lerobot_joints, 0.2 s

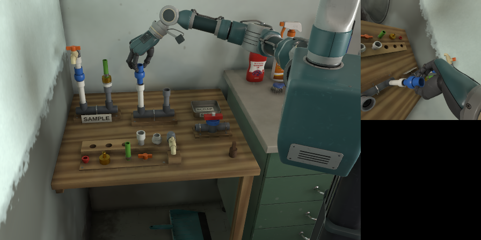R joints 70 62 -58 75 93 -63 -55, 647 -371 250, 27 -19 -94, 56 83 -1, 23, tips 15 27 124, 24 64 125, 6 66 125, -10 42 56, -22 41 51. Torso joints 742. Base. Camera 131 734 793, 25 -80 -54, -95 -32 3
{"j1.pos": 69.6, "j2.pos": 61.5, "j3.pos": -58.4, "j4.pos": 74.8, "j5.pos": 93.0, "j6.pos": -62.7, "j7.pos": -55.4, "grip.pos": 24, "thumb_x.pos": 14.8, "thumb_y.pos": 26.5, "thumb_z.pos": 123.8, "index_x.pos": 24.0, "index_y.pos": 63.6, "index_z.pos": 125.1, "middle_x.pos": 6.2, "middle_y.pos": 65.7, "middle_z.pos": 125.1, "ring_x.pos": -10.4, "ring_y.pos": 42.1, "ring_z.pos": 56.1, "little_x.pos": -21.8, "little_y.pos": 41.3, "little_z.pos": 50.7, "t1.pos": 742.1, "forward.pos": 0.0, "left.pos": 0.0, "turn_left.pos": 0.0}

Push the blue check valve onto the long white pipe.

{"j1.pos": 68.6, "j2.pos": 61.6, "j3.pos": -58.4, "j4.pos": 74.8, "j5.pos": 93.1, "j6.pos": -61.9, "j7.pos": -55.7, "grip.pos": 9, "thumb_x.pos": 16.9, "thumb_y.pos": 44.1, "thumb_z.pos": 118.9, "index_x.pos": 22.6, "index_y.pos": 55.0, "index_z.pos": 122.7, "middle_x.pos": 5.6, "middle_y.pos": 57.0, "middle_z.pos": 122.1, "ring_x.pos": -10.6, "ring_y.pos": 42.4, "ring_z.pos": 55.9, "little_x.pos": -21.4, "little_y.pos": 41.3, "little_z.pos": 50.7, "t1.pos": 742.2, "forward.pos": 0.1, "left.pos": -0.2, "turn_left.pos": 0.0}
